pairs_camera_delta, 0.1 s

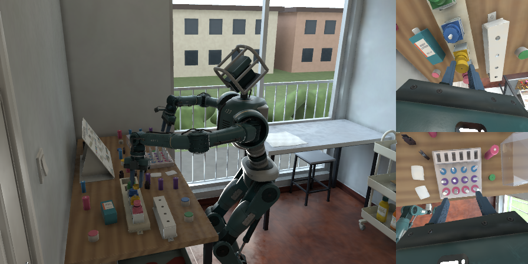R -208 0 2040, -27 91 32, -41 -41 81, 62. L -277 236 1470, -6 99 11, 98 8 -21, 29. Base. Camera 853, 1 -95 -32

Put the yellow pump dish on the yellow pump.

R: position x=+0 y=+0 z=+0 rotation rx=+0.0 ry=-0.1 rz=+0.0 | L: position x=-1 y=+3 z=-2 rotation rx=+0.0 ry=+0.1 rz=-0.1 grip=-14 | base forward=+0 left=+0 turn_left=+0.0
